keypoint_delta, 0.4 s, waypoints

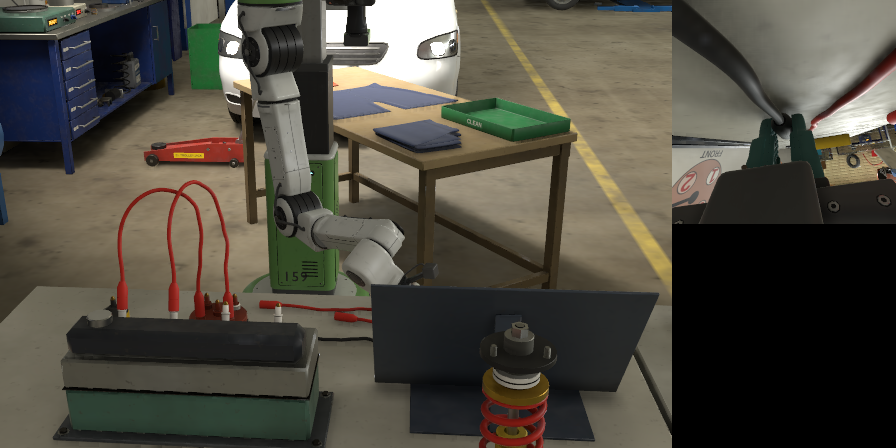R 217 798 1425, 74 65 -14, 18 0 98, 16. Base. Camera 1578, 0 36 93, 100 1 0

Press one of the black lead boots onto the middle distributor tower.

R468424509470532518459536487
